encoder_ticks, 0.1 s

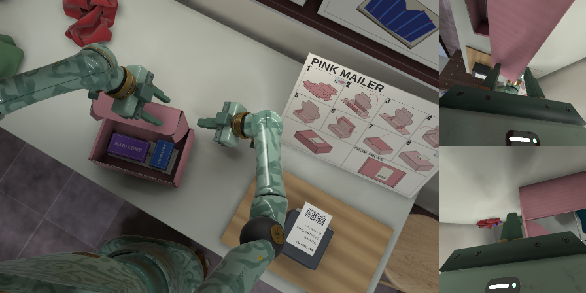R joints 45 29 -46 48 132 -82 -72, 533 -188 71, 9 82 -57, -99 11 0, 0. L joints 81 6 -85 66 119 -75 -19, 501 -101 229, -6 -52 -85, 99 -10 0, 50. Torso joints 450. Base. Camera 214 -305 1135, 24 5 -97, 17 -99 -1
2562,2382,1524,2597,3550,1114,1233,0,2972,2112,1077,2802,3401,1196,1826,50,450,0,0,2048

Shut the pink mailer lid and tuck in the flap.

2563,2382,1524,2598,3548,1116,1233,0,2970,2112,1076,2800,3399,1198,1823,50,450,0,0,2048
